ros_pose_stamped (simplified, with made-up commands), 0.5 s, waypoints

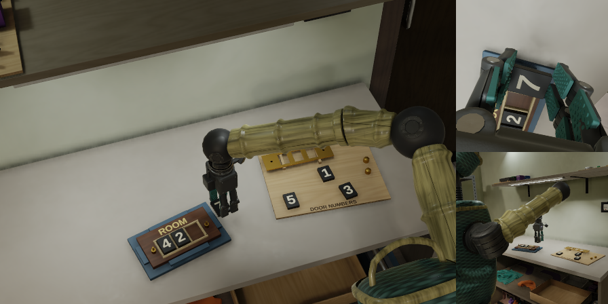R 780 147 925, 0 -1 -100, -97 -24 0, 49. Camera -345 388 2471, 63 -15 -76, -26 -97 -3
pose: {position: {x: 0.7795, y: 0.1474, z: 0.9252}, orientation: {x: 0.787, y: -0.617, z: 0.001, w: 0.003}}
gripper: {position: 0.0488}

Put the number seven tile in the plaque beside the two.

pose: {position: {x: 0.7605, y: 0.2229, z: 0.9032}, orientation: {x: 0.789, y: -0.614, z: -0.002, w: -0.001}}
gripper: {position: 0.0395}
